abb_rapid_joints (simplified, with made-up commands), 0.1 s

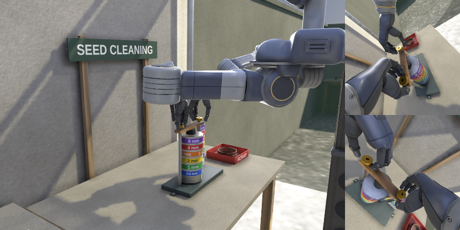R joints 38 103 -94 115 65 -67 73, 461 -77 278, -1 -1 -100, 98 21 -1, 38, tips 15 21 125, 21 74 126, 4 73 125, -13 74 121, -28 75 110. L joints 44 93 -89 96 110 -59 -30, 462 70 279, 0 1 -100, -21 98 1, 39, tips 15 -19 124, 21 -74 125, 4 -73 125, -13 -74 122, -27 -76 109. Torso joints 609. Base. Camera -139 1008 561, 55 -81 -21, -83 -56 0
T_ROB_R: MoveAbsJ [38.1,103.1,-94.2,114.9,64.9,-67.2,73.4], v10, fine, tool0;
T_ROB_R: g_MoveTo 38.0;
T_ROB_R: Set_thumb [15.3,20.5,124.5];
T_ROB_R: Set_index [20.9,73.5,125.6];
T_ROB_R: Set_middle [3.7,73.5,125.3];
T_ROB_R: Set_ring [-12.8,73.5,121.5];
T_ROB_R: Set_little [-27.8,75.4,109.5];
T_ROB_L: MoveAbsJ [43.8,92.6,-88.5,96.1,110.0,-58.5,-30.1], v10, fine, tool0;
T_ROB_L: g_MoveTo 39.1;
T_ROB_L: Set_thumb [15.3,-19.3,124.2];
T_ROB_L: Set_index [21.0,-73.7,125.4];
T_ROB_L: Set_middle [3.7,-73.3,125.1];
T_ROB_L: Set_ring [-12.6,-73.7,121.6];
T_ROB_L: Set_little [-27.3,-75.6,109.4];
Set_torso [609.4];
Set_base [0.0,0.0,0.0];

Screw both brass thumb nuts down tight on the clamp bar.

T_ROB_R: MoveAbsJ [44.6,100.7,-93.0,113.4,72.4,-55.2,47.0], v300, fine, tool0;
T_ROB_R: g_MoveTo 38.4;
T_ROB_R: Set_thumb [15.5,20.5,124.6];
T_ROB_R: Set_index [20.7,73.4,125.5];
T_ROB_R: Set_middle [3.7,73.2,126.1];
T_ROB_R: Set_ring [-12.8,74.0,121.4];
T_ROB_R: Set_little [-27.8,75.1,109.5];
T_ROB_L: MoveAbsJ [45.9,99.4,-93.6,104.3,99.5,-47.2,-2.3], v400, fine, tool0;
T_ROB_L: g_MoveTo 38.7;
T_ROB_L: Set_thumb [15.3,-19.9,124.6];
T_ROB_L: Set_index [20.6,-73.5,125.7];
T_ROB_L: Set_middle [3.7,-73.6,125.1];
T_ROB_L: Set_ring [-12.6,-74.1,121.6];
T_ROB_L: Set_little [-27.2,-75.2,109.4];
